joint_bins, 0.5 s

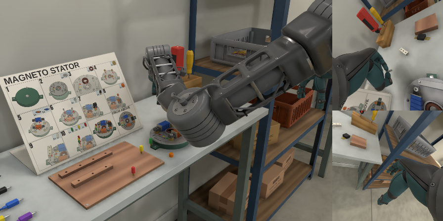R joints 82 30 -107 131 35 -89 107, 384 -30 109, 0 0 -100, 100 0 0, 86, tips 15 -4 125, 24 97 125, 6 98 125, -10 40 66. L joints 9 52 -2 95 58 -64 -19, 547 467 81, 2 11 -99, -93 37 2, 1, tips 17 -34 106, 19 -56 108, 6 -44 71, -10 -40 63. Torso joints 407. Base. Camera -473 734 529, 88 -25 -41, -27 -96 1

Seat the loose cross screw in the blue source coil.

128 128 128 128 128 128 128 229 128 128 128 128 128 128 128 128 128 128 128 128 89 130 140 177 34 118 214 0 128 128 128 128 128 128 128 128 128 128 128 128 128 128 128 128
